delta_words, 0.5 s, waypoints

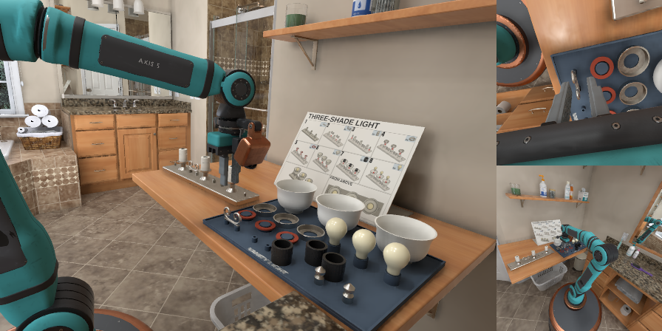R -36 234 724, -1 100 2, 76 0 65, 24. Base. Camera 1156, 1 26 97, 100 -5 0

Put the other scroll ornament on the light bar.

R right 23 down 16 near 52 tipnear 1
